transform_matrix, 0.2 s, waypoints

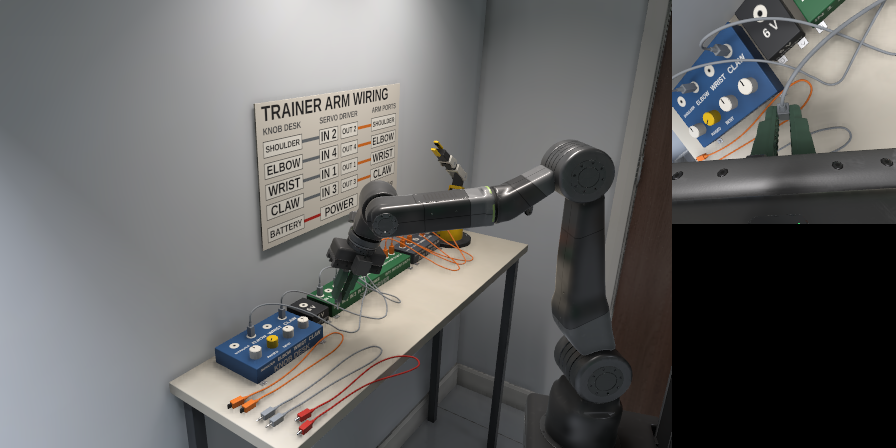R 583 112 937, 36 3 -93, -74 -61 -30, 11. Base. Camera 247 1079 1463, 32 -89 -34, -94 -33 -1
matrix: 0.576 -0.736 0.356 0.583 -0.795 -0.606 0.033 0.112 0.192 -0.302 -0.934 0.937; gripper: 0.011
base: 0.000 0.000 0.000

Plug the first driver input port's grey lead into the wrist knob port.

matrix: 0.631 -0.653 0.419 0.598 -0.708 -0.706 -0.036 0.134 0.319 -0.274 -0.907 0.936; gripper: 0.000
